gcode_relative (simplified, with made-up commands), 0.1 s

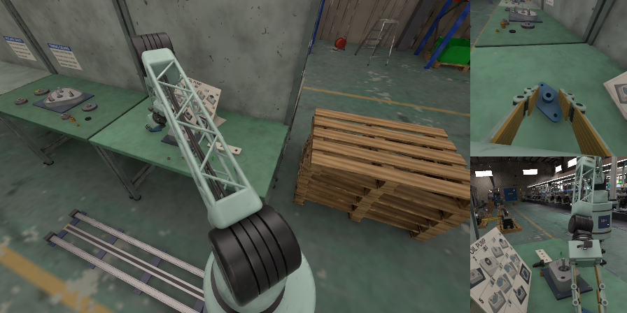R 973 -665 39, 71 -29 -65, -38 -93 0, 54. Base. Camera 11 135 859, 27 -64 -72, -92 -38 0

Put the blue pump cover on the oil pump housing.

G91 G1 X0.0 Y0.0 Z0.0 A0.0 B0.0 C0.0 S14.4
